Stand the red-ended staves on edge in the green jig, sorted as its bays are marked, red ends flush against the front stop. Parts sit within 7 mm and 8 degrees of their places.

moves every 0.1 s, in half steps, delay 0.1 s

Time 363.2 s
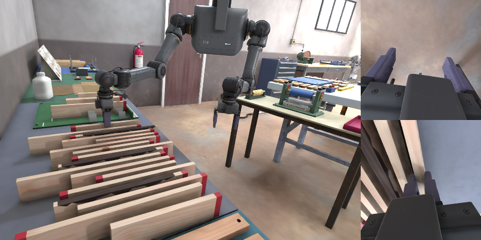C520 R417597488500600500453500588017e466540563 L562598501500600500400500507094e604557580

R473410526500508500500
R469416538501514498500
R465440543501524498500
R463464544500532500500
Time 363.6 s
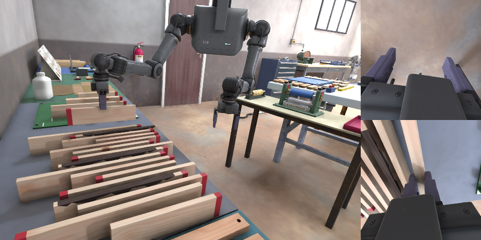C520 R411579494500600500460500592017e461540566 L562598501500600500400500507094e604557580

R465484545500536500500
R465496545500538500500
R466500545502538501500
R466500545502538501500
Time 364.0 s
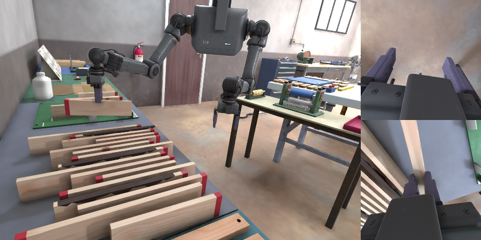C520 R403576504500600500487500599017e456541572 L562598501500600500400500507094e604557580

R468500546500538500500
R468500546500536500500
R468500546500536500500
R466498545500538500500
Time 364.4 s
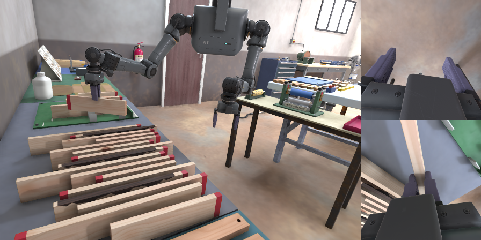C520 R396576514500600500515500599017e452542578 L562598501500600500400500507094e604557580

R468498546500538500500
R470500547502536501500
R468500546502536501500
R468500546500538500500
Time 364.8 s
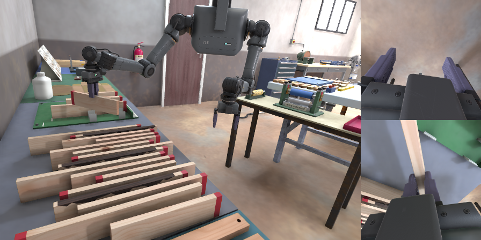C520 R389576524500600500543500590017e448542583 L562598501500600500400500507094e604557580

R468498546500538500500
R472498547500536500500
R473500550500536500500
R473500550500536500500e495504526
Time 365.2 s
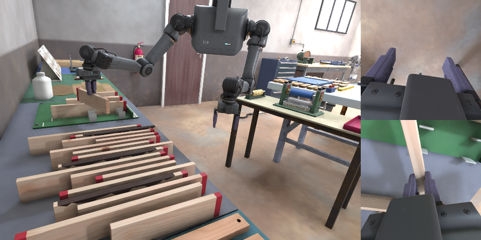C520 R383576535500600500567500574017e445542589 L562598501500600500400500507094e604557580

R473500550500538500500e497506525
R476500549500538500500e496504524
R474498548502536501500e494500523
R472498547502536501500e492498521
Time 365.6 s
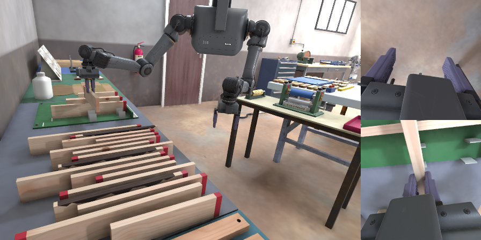C520 R377576546500600500585500552017e444543594 L562598501500600500400500507094e604557580

R472500547500536500500
R472500547500538500500
R469498548500538500500
R468498546500536500500
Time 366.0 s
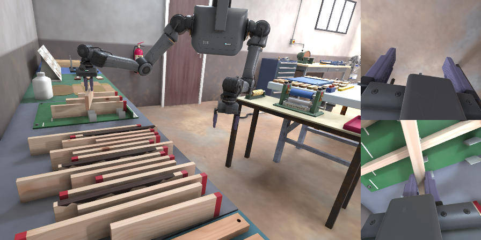C520 R371576556500600500597500526017e441542599 L562598501500600500400500507094e604557580

R470498547500536500500
R471500549501538503500
R473500550502538501500
R474498548500536500500
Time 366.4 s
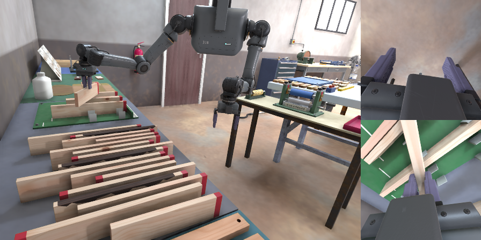C520 R364576567500600500600500497017e438540602 L562598501500600500400500507094e604557580

R470498547500536500500
R470500547500538500500
R470498547500538500500
R470500547502536501500
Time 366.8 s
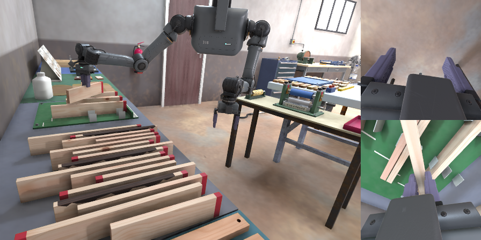C520 R358576578500600500595500469017e435537605 L562598501500600500400500507094e604557580

R473500550502536501500
R479498552499538502500
R481498553500538500500
R481500553500536500500
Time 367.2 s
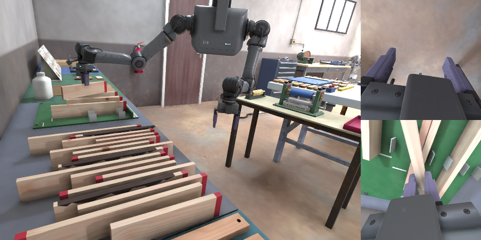C520 R352576589500600500582500443017e432534607 L562598501500600500400500507094e604557580

R485500554500536500500
R488502555502536501500
R491506554502536501500
R495510549500536500500e500500513
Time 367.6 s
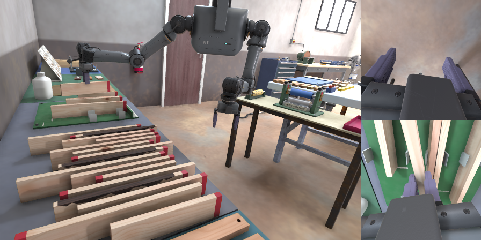C520 R349576601500600500563500422017e429531610 L562598501500600500400500507094e604557580

R510508542500528500500e512512526
R524506534500518500500e520522537
R518502520
R506500507500502500500
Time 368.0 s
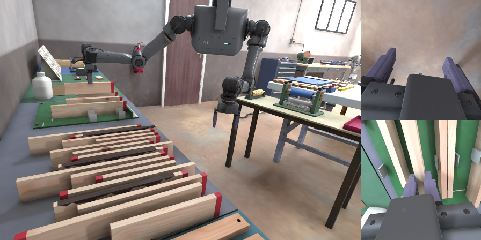C520 R352578610500600500547500412017e431533615 L562598501500600500400500507094e604557580

hold
hold
R508516503
R511532504e522522491
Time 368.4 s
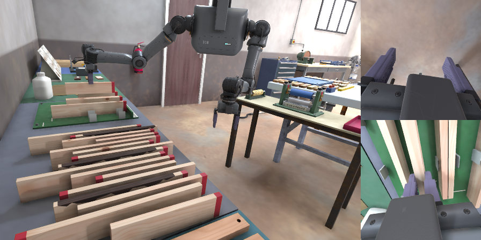C520 R352578610500600500547500412017e432534616 L562598501500600500400500507094e604557580

R515540506e524526487
R514542507500502500500e519520488
R516554510
R519564511
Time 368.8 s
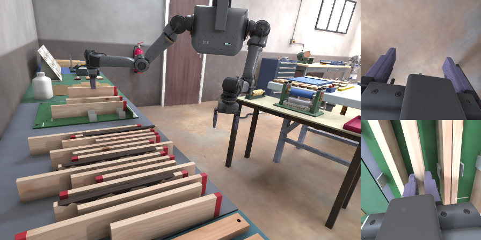C520 R355588611500600500547500412017e436538614 L562598501500600500400500507094e604557580

R519556511
R516538510
R509522505
R504514501
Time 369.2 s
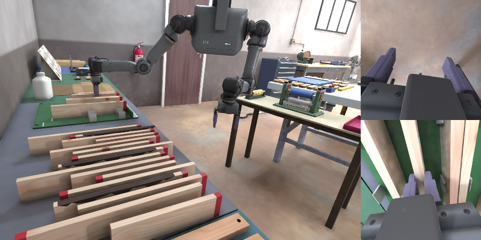C520 R359599614500600500547500412017e441542610 L562598501500600500400500507094e604557580

R502506501
hold
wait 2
R500500500500500500510
R500500500500500500503
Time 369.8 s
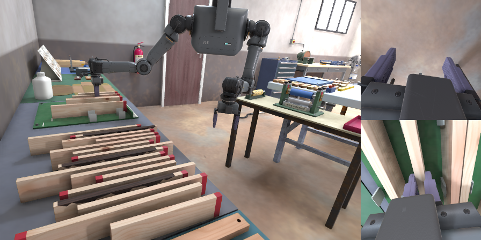C520 R360600614500600500547500412017e441543609 L562598501500600500400500507094e604557580

hold
hold
hold
hold
hold
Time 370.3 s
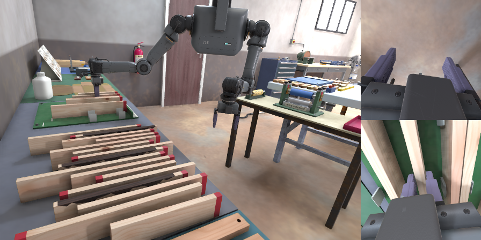C520 R360600614500600500547500412020e441543609 L562598501500600500400500507094e604557580

hold
R500486500500500500505
R498472499
R499462497500496500500
R503462492499492502500
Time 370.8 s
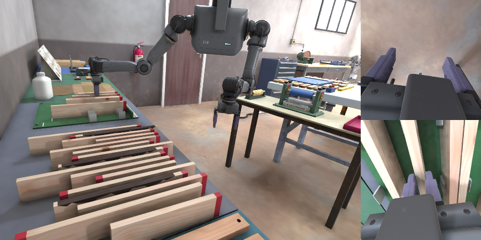C520 R360597614500600500547500412020e441543611 L562598501500600500400500507094e604557580

R508476479499482504500
R511492464495472507500
R516498450495466509500
R519500443497464509500
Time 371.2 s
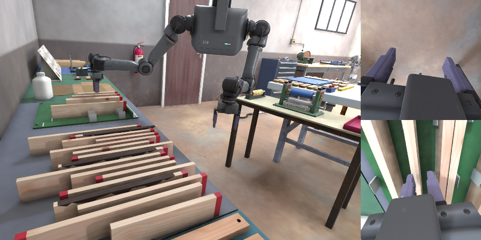C520 R361591609497600498558501419025e444545614 L562598501500600500400500507094e604557580

R518500440498464510500
R518498440498464512500
R518496440498464512500
R518498440500464513500
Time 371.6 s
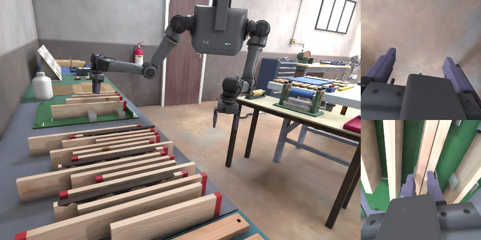C520 R365591596490599495578505437025e451549610 L562598501500600500400500507094e604557580

R518498440500464513500
R518498440500464513500
R518498440502464513500
R518498440502466513500
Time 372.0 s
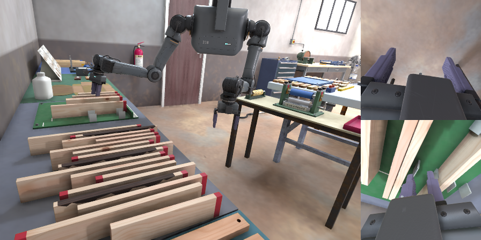C520 R369591583482598490591513461025e458553605 L562598501500600500400500507094e604557580

R518498440502466513500
R518498440503466514500
R517498442505466515500
R518498440505466515500
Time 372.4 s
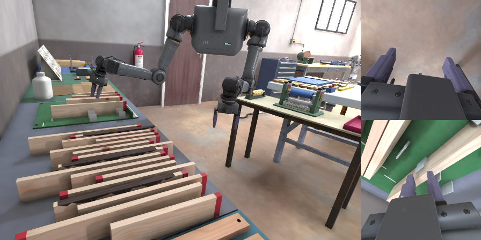C520 R373590570475596487596523487025e466556599 L562598501500600500400500507094e604557580

R518498440505466515500
R519498441505466515500
R518498440505466517500
R518500440506466517500
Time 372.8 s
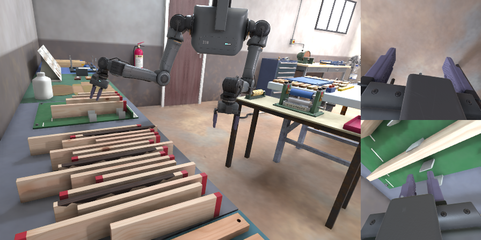C520 R377589557468593483593534513025e472557595 L562598501500600500400500507094e604557580

R518500440509466516500
R518500440509468516500
R518500440510468514500
R519498441510468512500
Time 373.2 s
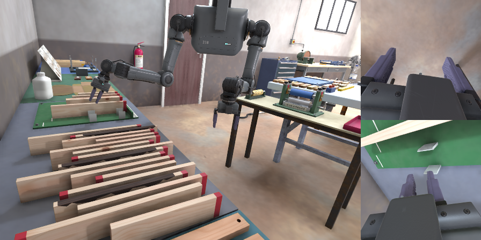C520 R380589543461590480581544538025e478558592 L562598501500600500400500507094e604557580

R517498442513468511500
R518498440514468509500
R518498440514468509500
R518498440514468507500
